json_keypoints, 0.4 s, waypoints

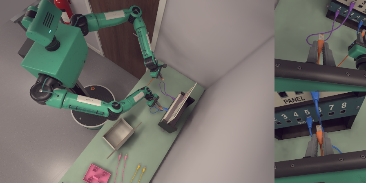R 760 1 104, 77 -28 -57, -34 -94 0, 13. L 699 204 246, 55 -7 -83, -12 -99 0, 12. Base. Camera 616 -400 1396, -6 35 -93, 96 27 4
{"right": {"points": [667.4, 35.4, 172.3, 765.8, 16.7, 104.3, 754.6, -14.0, 104.4]}, "left": {"points": [632.1, 212.7, 346.0, 696.6, 188.3, 246.4, 700.5, 220.5, 246.4]}, "base": [0.0, 0.0, 0.000]}

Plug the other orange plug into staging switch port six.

{"right": {"points": [671.0, 34.0, 171.5, 767.2, 9.6, 103.3, 760.4, -9.2, 103.4]}, "left": {"points": [630.7, 211.4, 345.2, 697.3, 194.2, 246.3, 699.5, 214.1, 246.4]}, "base": [0.1, -0.1, 0.000]}
